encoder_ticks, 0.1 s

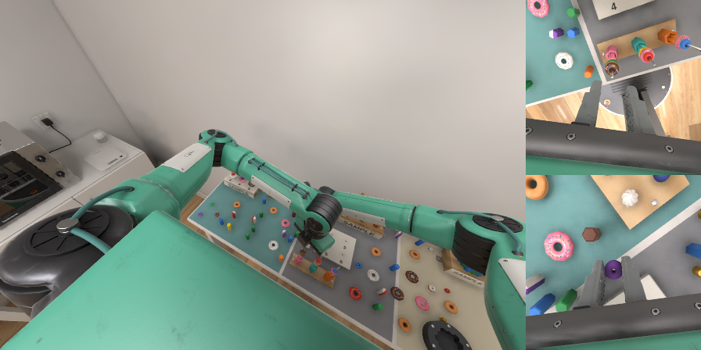R joints 74 8 -115 79 -108 46 19, 572 70 59, 13 23 -96, 89 -46 0, 20. L joints 70 23 -95 122 67 -89 73, 382 17 209, 0 -1 -100, -47 -89 0, 28. Torso joints 802. Base. Camera 126 38 791, 58 33 -75, 49 -87 0
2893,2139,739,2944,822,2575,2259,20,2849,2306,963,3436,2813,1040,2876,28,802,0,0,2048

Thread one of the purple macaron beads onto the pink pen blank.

2947,2175,750,3055,815,2615,2318,14,2865,2430,952,3516,2815,1061,2835,32,800,0,0,2048
